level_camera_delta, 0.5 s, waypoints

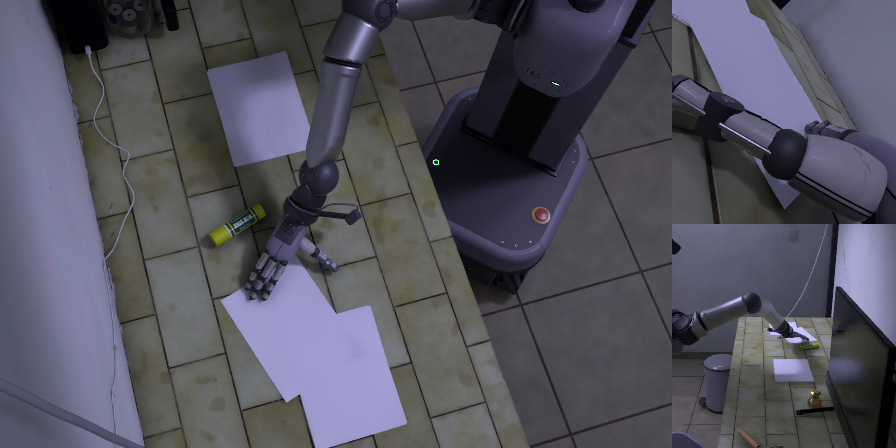R -16 1536 538, -10 98 -15, -53 -18 -83, 81, tips 97 9 56, 22 117 86, 4 128 87, -13 118 86. Camera 2273, 5 93 38, 100 -5 0

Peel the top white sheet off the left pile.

R513503564501500499500t499500500i499493506m500499501r499498502
